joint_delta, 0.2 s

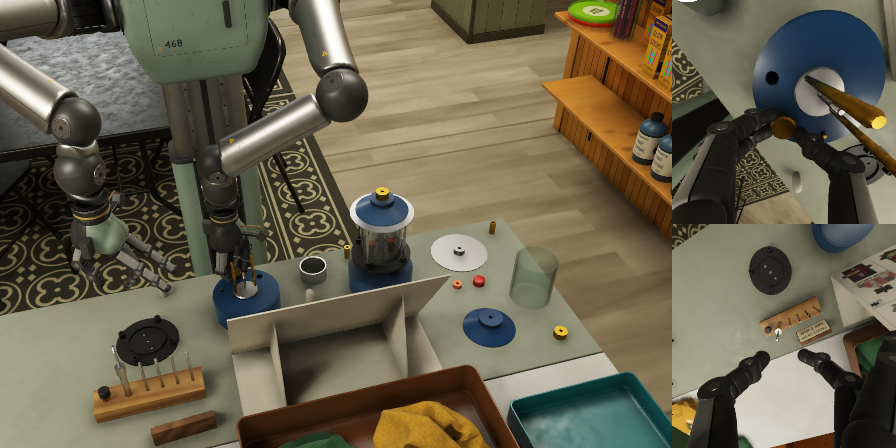R joints 112 35 -125 96 -67 15 79, 563 -240 310, 0 -1 -100, 35 94 -1, 32, tips 0 -26 145, 23 103 129, 0 24 146, -23 103 129. L joints 75 4 -118 100 -63 -20 -27, 346 -21 84, 0 -1 -100, 85 -52 1, 22, tips 0 19 144, 23 -14 146, 0 -21 146, -23 -88 140. Torso joints 903. Base. Camera 1524 -75 1146, -75 19 -63, 26 96 -2

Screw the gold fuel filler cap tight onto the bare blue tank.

R500500500500500500500501t500500501i500500500m500500500r500500500 L531483458514538517255485t500491497i500506498m500508498r500506503 B500500500
